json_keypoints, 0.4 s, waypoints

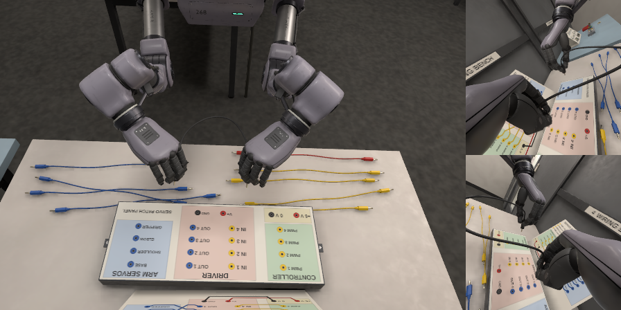R 704 -82 253, 14 21 -97, 60 76 25, 4, tips 15 37 124, 21 58 125, 5 54 125, -11 51 121, -29 52 110. L 703 84 253, 14 -21 -97, -60 76 -25, 5, tips 15 -35 124, 21 -55 126, 5 -55 126, -11 -49 122, -29 -51 110. Base. Camera 1104 25 839, -61 3 -79, -1 100 4
{"right": {"points": [687.3, -106.8, 369.5, 696.6, -91.1, 250.3, 711.0, -72.9, 256.3], "thumb": [15.1, 37.0, 123.6], "index": [21.4, 58.0, 125.4], "middle": [5.0, 53.9, 125.1], "ring": [-11.1, 50.7, 121.4], "little": [-29.2, 52.5, 109.7]}, "left": {"points": [686.5, 108.5, 369.5, 695.1, 93.2, 250.2, 710.3, 74.2, 256.3], "thumb": [15.1, -34.9, 124.4], "index": [21.1, -55.3, 125.6], "middle": [5.0, -54.6, 125.5], "ring": [-10.9, -48.6, 121.9], "little": [-28.9, -50.9, 109.7]}, "base": [0.0, 0.0, 0.000]}

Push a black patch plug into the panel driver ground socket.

{"right": {"points": [700.8, -89.0, 351.1, 688.7, -56.5, 235.8, 702.2, -42.4, 240.0], "thumb": [19.0, 58.8, 114.6], "index": [20.4, 42.9, 119.2], "middle": [5.0, 46.8, 121.6], "ring": [-10.6, 51.0, 121.1], "little": [-29.2, 52.4, 109.7]}, "left": {"points": [709.3, 170.5, 356.7, 690.5, 155.3, 238.7, 704.3, 140.9, 240.0], "thumb": [17.3, -51.4, 119.0], "index": [20.2, -44.4, 121.6], "middle": [5.0, -47.8, 122.3], "ring": [-11.1, -48.5, 121.9], "little": [-29.4, -51.6, 109.7]}, "base": [0.1, 0.1, 0.000]}
